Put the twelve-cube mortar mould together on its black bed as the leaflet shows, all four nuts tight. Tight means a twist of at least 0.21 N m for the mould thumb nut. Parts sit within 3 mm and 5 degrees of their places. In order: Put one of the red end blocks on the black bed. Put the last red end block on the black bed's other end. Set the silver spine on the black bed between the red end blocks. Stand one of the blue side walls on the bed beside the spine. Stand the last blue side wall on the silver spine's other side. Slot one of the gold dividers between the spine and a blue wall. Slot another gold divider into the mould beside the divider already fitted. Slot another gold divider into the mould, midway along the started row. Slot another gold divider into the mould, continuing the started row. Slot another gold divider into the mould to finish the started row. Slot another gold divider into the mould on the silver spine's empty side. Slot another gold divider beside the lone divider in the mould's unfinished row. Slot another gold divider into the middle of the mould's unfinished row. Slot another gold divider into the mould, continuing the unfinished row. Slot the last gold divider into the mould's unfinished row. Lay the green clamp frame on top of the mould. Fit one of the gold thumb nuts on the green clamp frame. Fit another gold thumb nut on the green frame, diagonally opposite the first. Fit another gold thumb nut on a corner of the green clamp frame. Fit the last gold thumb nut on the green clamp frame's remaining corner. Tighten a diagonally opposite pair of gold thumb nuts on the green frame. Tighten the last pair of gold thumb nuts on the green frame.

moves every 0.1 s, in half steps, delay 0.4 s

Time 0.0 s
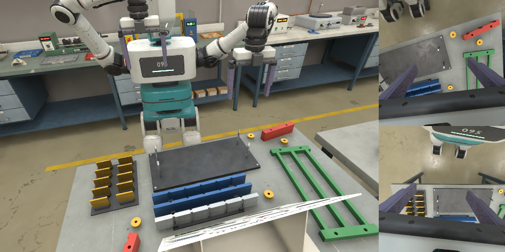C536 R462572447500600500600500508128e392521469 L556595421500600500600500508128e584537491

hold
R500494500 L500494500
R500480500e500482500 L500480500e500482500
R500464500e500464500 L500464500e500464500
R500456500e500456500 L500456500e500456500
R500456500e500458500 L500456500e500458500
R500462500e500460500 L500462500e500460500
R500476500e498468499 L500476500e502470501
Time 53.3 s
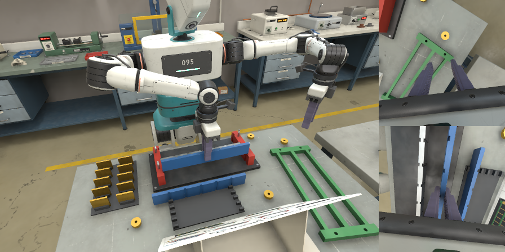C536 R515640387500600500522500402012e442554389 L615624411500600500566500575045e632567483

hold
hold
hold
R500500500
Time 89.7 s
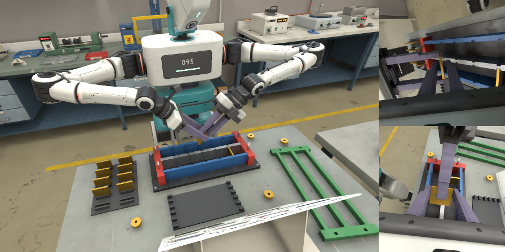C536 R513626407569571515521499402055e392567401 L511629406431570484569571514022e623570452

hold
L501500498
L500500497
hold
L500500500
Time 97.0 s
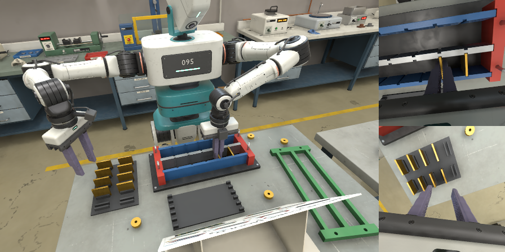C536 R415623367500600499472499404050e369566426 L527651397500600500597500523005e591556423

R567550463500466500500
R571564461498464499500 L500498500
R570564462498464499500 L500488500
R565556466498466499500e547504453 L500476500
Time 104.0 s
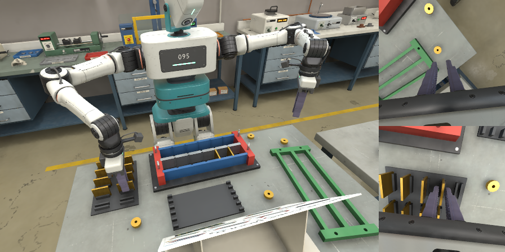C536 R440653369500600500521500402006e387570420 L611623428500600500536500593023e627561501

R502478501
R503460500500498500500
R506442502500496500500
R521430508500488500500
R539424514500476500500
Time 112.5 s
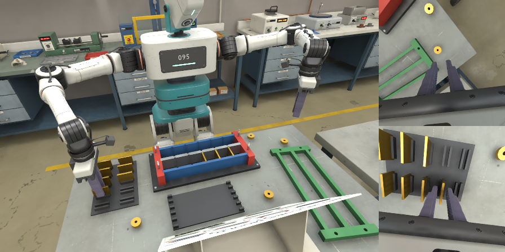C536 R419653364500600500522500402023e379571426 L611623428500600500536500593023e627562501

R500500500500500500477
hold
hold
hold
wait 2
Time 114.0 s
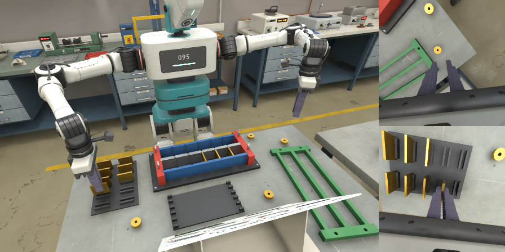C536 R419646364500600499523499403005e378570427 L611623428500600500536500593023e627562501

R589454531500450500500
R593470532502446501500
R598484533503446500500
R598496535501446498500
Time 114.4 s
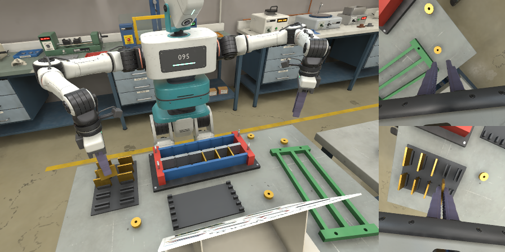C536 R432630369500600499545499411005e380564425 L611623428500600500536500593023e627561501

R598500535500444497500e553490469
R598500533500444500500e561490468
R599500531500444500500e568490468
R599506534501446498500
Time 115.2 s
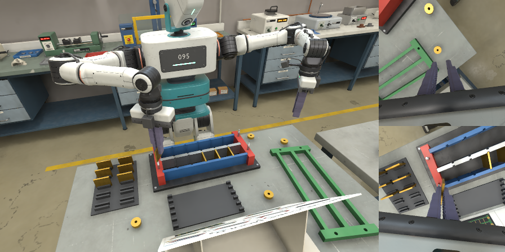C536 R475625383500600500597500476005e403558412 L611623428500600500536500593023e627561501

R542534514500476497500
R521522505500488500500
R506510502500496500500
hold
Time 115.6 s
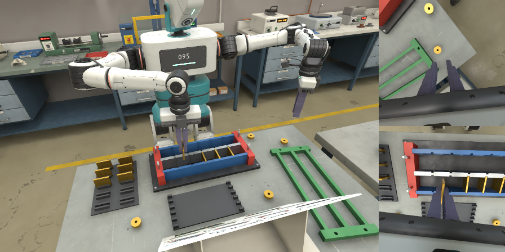C536 R495632390499600500599501514005e420561406 L611623428500600500536500593023e627561501

hold
hold
R502504501
R502512501
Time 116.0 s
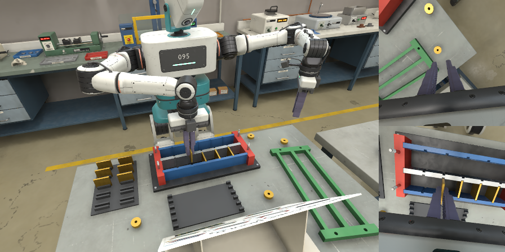C536 R499637392500600500597500522005e425564405 L611623428500600500536500593023e627561501

R500516500
R500518500
R500526500
R500534500
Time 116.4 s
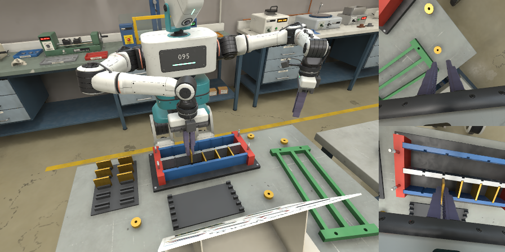C536 R499637392500600500598500522005e425564405 L611623428500600500536500593023e627561501

R500538500
R500540500
R500532500
R500520500
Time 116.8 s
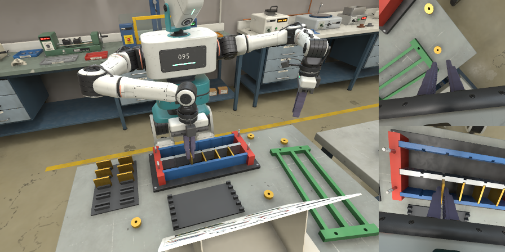C536 R499643392500600500598500522005e426566405 L611623428500600500536500593023e627561501

R500510500
hold
hold
R500500500500500500518
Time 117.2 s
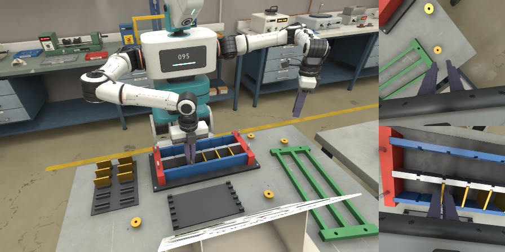C536 R499650392500600500598500522005e426571404 L611623428500600500536500593023e627561501

hold
hold
hold
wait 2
R500498500
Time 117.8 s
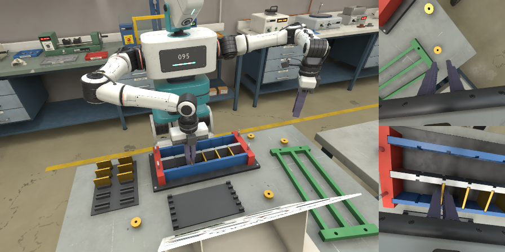C536 R499651392500600500598500522007e426571404 L611623428500600500536500593023e627561501

R500490500e500490500
R500478500e499480502
R498458499
R496442499500502500500
R482432497500512500500
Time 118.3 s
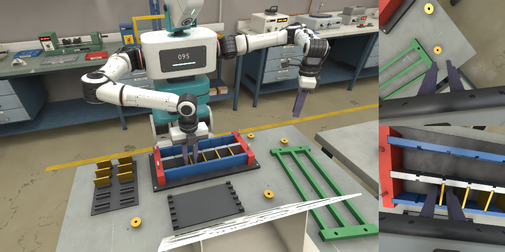C536 R499651392500600500598500522023e426571404 L611623428500600500536500593023e627561501

R465434494500526500500
R438450489500546500500
R415468484503562500500
R401486482503570500500
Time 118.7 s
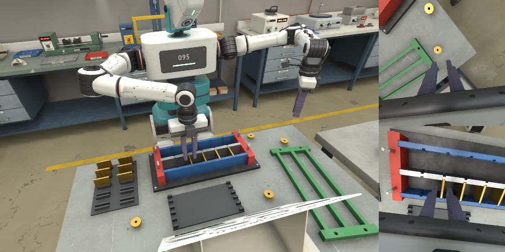C536 R498640392500600500598500520023e425566405 L611623428500600500536500593023e627562501

R400496481500574500500
R400504481500574503500e423498533
R400510481502574501500e428500536
R400524481500572500500
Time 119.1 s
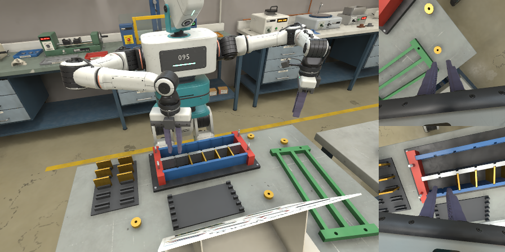C536 R483631389501600500598499481023e412561408 L611623428500600500536500593023e627562501

R401536482499570502500
R408542484502568501500
R418544484502562501500
R437536488500546503500
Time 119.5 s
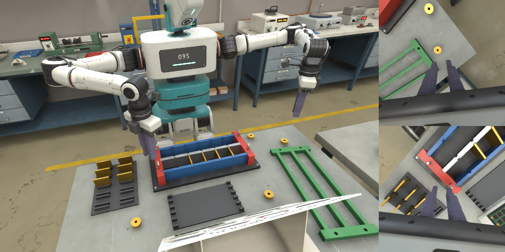C536 R460632384501600500572499431023e394561416 L611623428500600500536500593023e627561501

R460520493499528502500
R481510496500514500500
hold
R500500500
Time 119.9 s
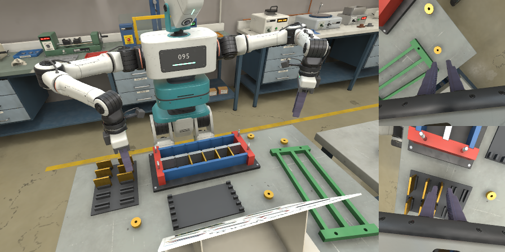C536 R441642381500600500530500405023e381566424 L611623428500600500536500593023e627561501

hold
hold
hold
R500504500
R500510500
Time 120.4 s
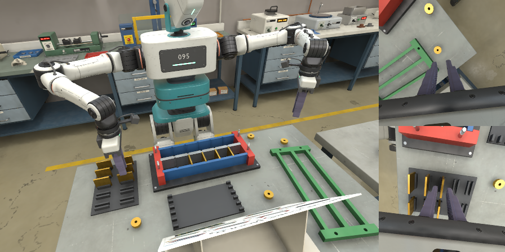C536 R437643380500600500521500402023e379567427 L611623428500600500536500593023e627561501

R500522500
R500530500
R500534500
R500532500e501502498
R500522500
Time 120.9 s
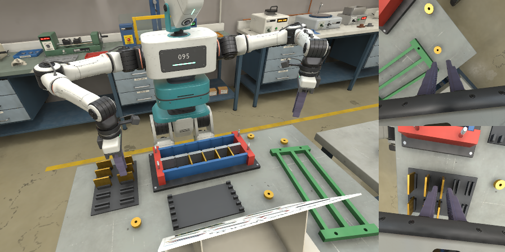C536 R437645380500600500522500402023e379568426 L611623428500600500536500593023e627561501

R501512498
R500506500
hold
hold
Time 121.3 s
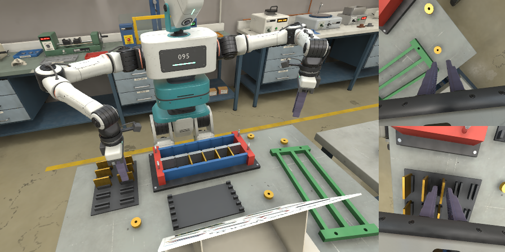C536 R437652380500600500522500402023e379569426 L611623428500600500536500593023e627561501

hold
R500500500499500502477
hold
hold
hold
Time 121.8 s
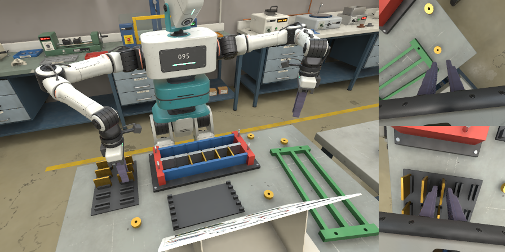C536 R437653380500600500522500402023e379570426 L611623428500600500536500593023e627561501

hold
hold
R500496500
R500486500
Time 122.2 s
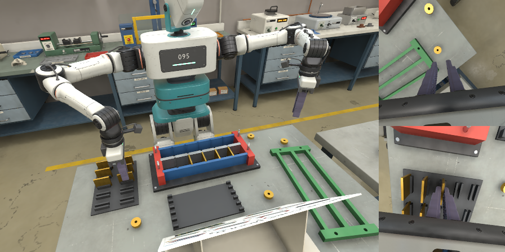C536 R437653380500600500521500402005e380570425 L611623428500600500536500593023e627561501

R503468500
R504448501500498500500
R513432502500488500500
R526424505500472500500
R546424509500458500500
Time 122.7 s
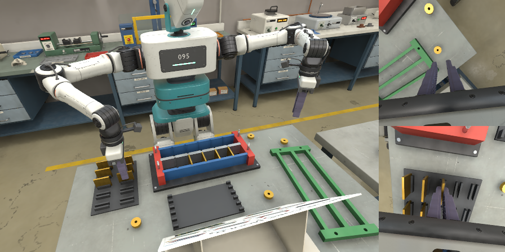C536 R437651380500600500522500402005e379569426 L611623428500600500536500593023e627561501

R560428512502446501500
R568444513502436501500
R570464512501434498500e543476472
R570480512501434498500
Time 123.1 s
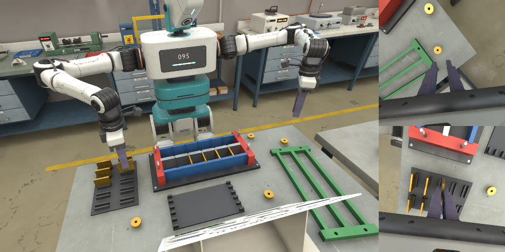C536 R442636381500600499536499407005e380565426 L611623428500600500536500593023e627561501

R570492512500434500500
R569500511500436500500
R569504511500436500500
R570510512500434497500
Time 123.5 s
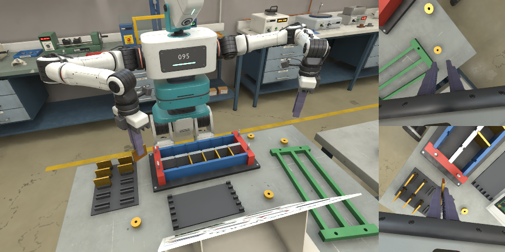C536 R457625384500600500576500435005e389559419 L611623428500600500536500593023e627561501

R570522512500434497500
R560534510500444500500e550508480
R547542507500456500500
R531538505500472500500
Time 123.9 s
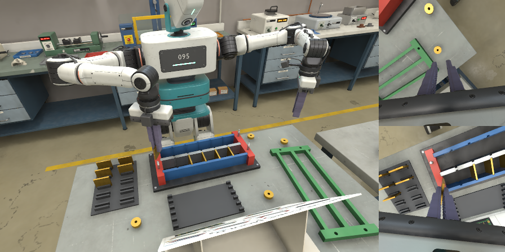C536 R472625386499600500598501480005e401559413 L611623428500600500536500593023e627561501

R512526504498488499500
R502514501
hold
hold
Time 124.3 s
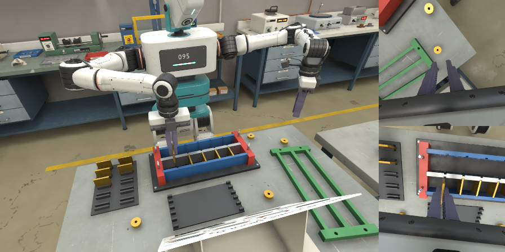C536 R485633389499600500598500519005e412561408 L611623428500600500536500593023e627561501

hold
R500504500
R501512498
R501516498
R500518500
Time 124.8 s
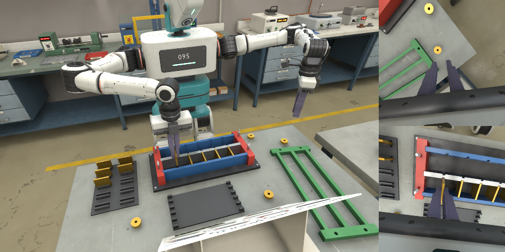C536 R485636389500600500598500522005e413563407 L611623428500600500536500593023e627561501

R499526502
R502534501
R500540500501500498500
R500538500
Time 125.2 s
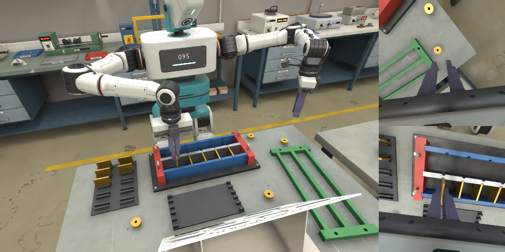C536 R486639389500600500598500522005e413564407 L611623428500600500536500593023e627561501

R500530500
R500520500
R500510500
hold
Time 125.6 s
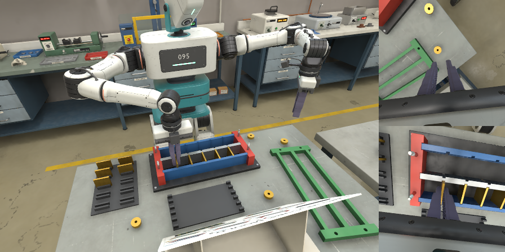C536 R485647389500600500598500522005e413568407 L611623428500600500536500593023e627561501

hold
R500500500500500500518
hold
hold
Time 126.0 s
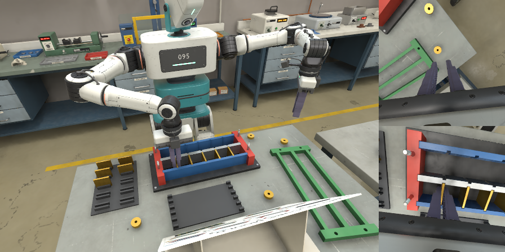C536 R486651389501600500598499522005e413571407 L611623428500600500536500593023e627561501

hold
R500498500
R500490500
R500480500
R500462500
R497444500
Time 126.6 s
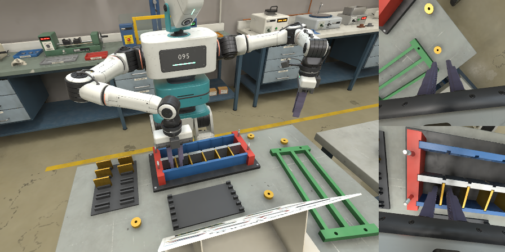C536 R486651389501600500598499522023e413571407 L611623428500600500536500593023e627561501

R488432499500506500500
R475434497502516501500
R450450490502534501500e463470517
R426468485502550501500
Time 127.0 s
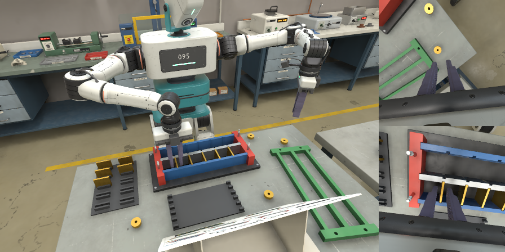C536 R486646389501600500598499522023e413569407 L611623428500600500536500593023e627561501

R410484483500558500500
R403496480499562502500
R400500481500564503500
R401500482502566501500
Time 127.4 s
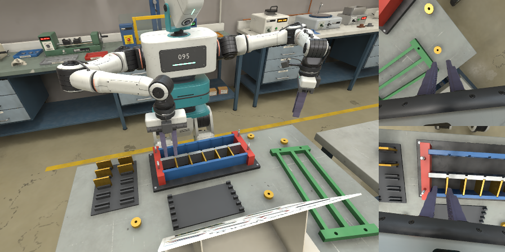C536 R479633387500600500600500508023e407562409 L611623428500600500536500593023e627561501

R401504482500566500500
R401512482499564502500e444506546
R404524481500562503500
R407534481502562501500
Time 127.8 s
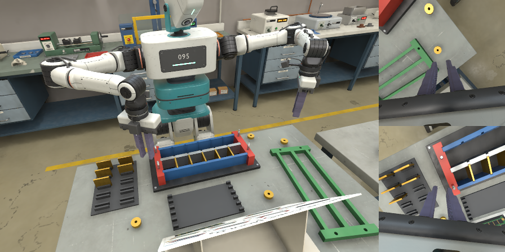C536 R458631383500600500592500462023e391562417 L611623428500600500536500593023e627561501

R410544483500558500500
R418544484499552502500
R440532488499540502500
R462520491499526502500
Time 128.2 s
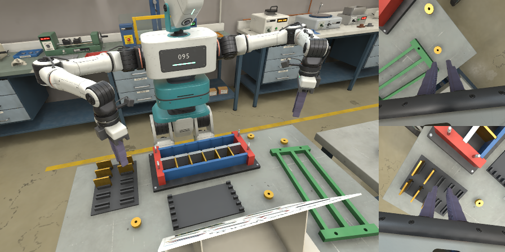C536 R436633379500600500562500422023e379564427 L611623428500600500536500593023e627561501

R482510497
R496502499500502500500
hold
hold
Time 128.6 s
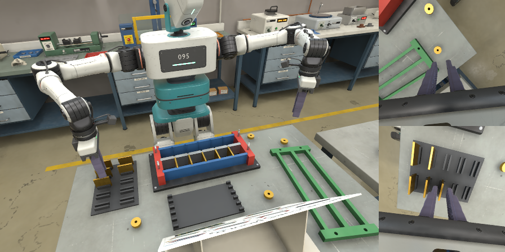C536 R419642376500600500527500404023e372569434 L611623428500600500536500593023e627561501

hold
R500504500
R500510500
R500522500
R500530500
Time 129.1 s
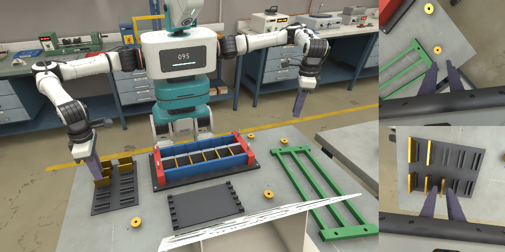C536 R417643375500600500522500402023e371569435 L611623428500600500536500593023e627561501

R500534500
R500532500
R502524501
R500514500
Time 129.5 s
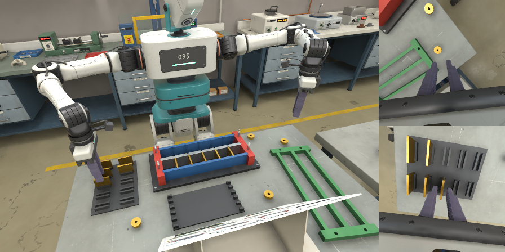C536 R417647375500600500522500402023e371570435 L611623428500600500536500593023e627561501

hold
hold
hold
R500500500500500500477
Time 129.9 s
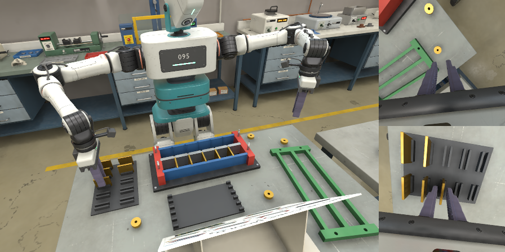C536 R417653375500600500522500402023e372572434 L611623428500600500536500593023e627561501

hold
hold
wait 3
R500494500
R500486500
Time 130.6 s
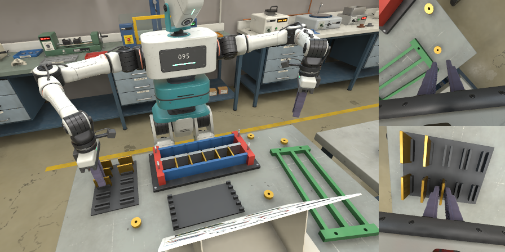C536 R417653375500600500522500402005e372572434 L611623428500600500536500593023e627561501

R503468500e498486503
R504448501500498500500e500478503
R518434506500494500500
R539426514500486500500
R562432521500476500500
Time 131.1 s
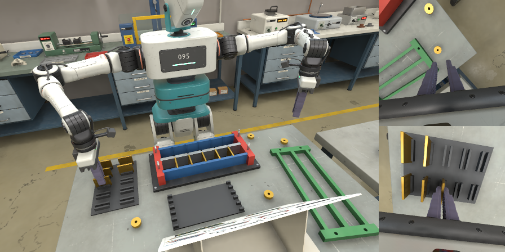C536 R417652375500600500522500402005e372572434 L611623428500600500536500593023e627561501

R580450527502470501500
R590468529502466501500
R593486532500466500500
R593496532501466498500
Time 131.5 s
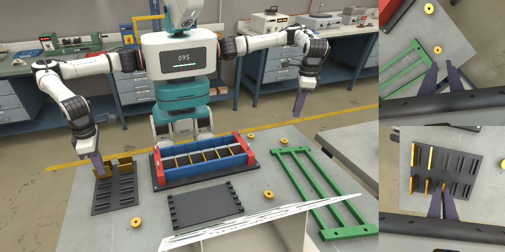C536 R421638377500600500528500404005e372567434 L611623428500600500536500593023e627562501

R595498533501464498500
R595500533501464498500e553482459
R595500533500464500500
R593500532498464499500
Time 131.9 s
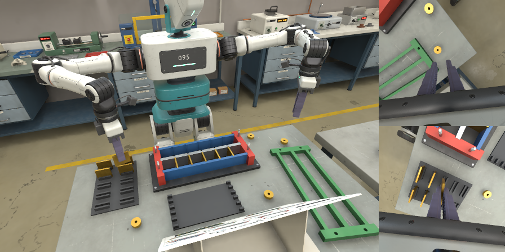C536 R440631383499600500551500414005e379563427 L611623428500600500536500593023e627562501

R593500532501464498500
R595498533501466498500
R595498533501466498500
R595498530500464497500
